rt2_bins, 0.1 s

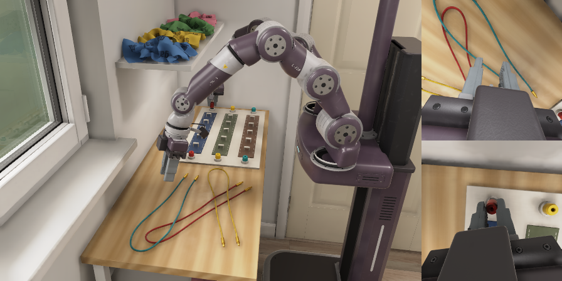R 520 -467 52, 11 -45 -89, -97 -24 0, 19. L 535 302 130, 22 13 -97, 48 -87 -1, 29. Base. Camera 271 1200 713, 13 -88 -46, -99 -15 0

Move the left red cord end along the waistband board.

0 129 127 126 128 128 128 254 128 128 128 128 128 128 175 128 128 128
